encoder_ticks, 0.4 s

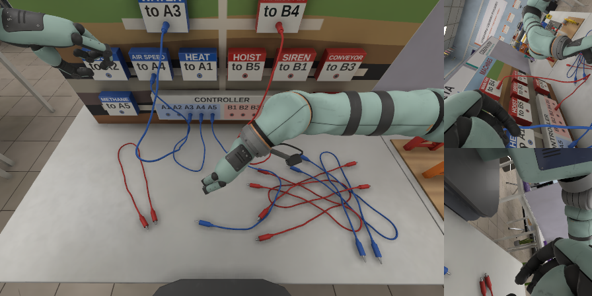R joints 90 56 -78 118 -61 46 79, 368 20 139, 13 47 -87, -75 62 22, 7, tips 15 26 90, 15 53 92, 6 36 62. L joints 56 71 -3 115 132 -87 -3, 480 205 324, 35 -23 -91, -18 94 -30, 7, tips 14 -25 90, 15 -53 92, 5 -36 62. Torso joints 179. Base. Head 0 41. Camera 184 1 506, 60 0 -80, 0 -100 0
3071,2683,1162,3395,1348,2576,2952,7,15,26,90,15,53,92,6,36,62,2688,2854,2012,3351,3550,1057,2009,7,14,-25,90,15,-53,92,5,-36,62,179,0,0,2048,2047,2518

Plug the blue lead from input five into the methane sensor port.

3089,2582,1084,3403,1232,2650,2769,6,15,25,90,15,53,92,6,36,61,2688,2854,2011,3351,3550,1057,2009,7,14,-25,90,15,-53,92,5,-37,62,179,0,0,2048,2049,2518
